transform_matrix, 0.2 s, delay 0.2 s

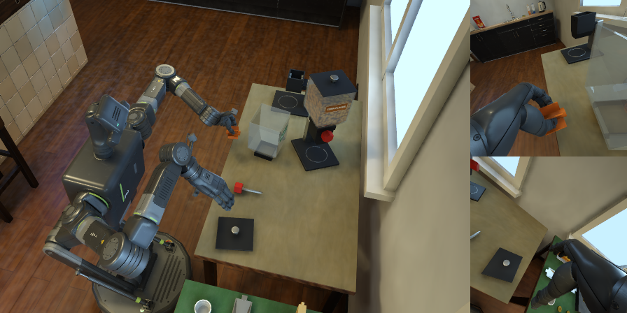R 428 -70 1171, 0 0 -100, 100 0 0, 96, tips 15 -12 123, 21 106 124, 4 106 125, -13 107 122, -28 104 102. L 362 505 911, 40 5 -91, 14 -99 0, 17, tips 15 -30 124, 23 -64 125, 6 -60 125, -10 -43 56, -22 -42 51. Base. Camera 641 -759 2193, -14 65 -75, 97 23 2
right matrix: 0.000 1.000 -0.002 0.428 1.000 0.000 -0.001 -0.070 -0.001 -0.002 -1.000 1.171; gripper: 0.096; thumb: 0.015 -0.012 0.123; index: 0.021 0.106 0.124; middle: 0.004 0.106 0.125; ring: -0.013 0.107 0.122; little: -0.028 0.104 0.102
left matrix: 0.906 0.137 0.400 0.362 0.126 -0.991 0.055 0.505 0.404 0.001 -0.915 0.911; gripper: 0.017; thumb: 0.015 -0.030 0.124; index: 0.023 -0.064 0.125; middle: 0.006 -0.060 0.125; ring: -0.010 -0.043 0.056; little: -0.022 -0.042 0.051
base: 0.000 0.000 0.000

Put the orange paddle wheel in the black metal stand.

right matrix: 0.000 1.000 -0.002 0.428 1.000 0.000 -0.001 -0.069 -0.001 -0.002 -1.000 1.171
left matrix: 0.893 0.210 0.399 0.348 0.190 -0.978 0.089 0.565 0.408 -0.004 -0.913 0.907; gripper: 0.001; thumb: 0.017 -0.038 0.123; index: 0.023 -0.060 0.124; middle: 0.006 -0.057 0.124; ring: -0.011 -0.042 0.056
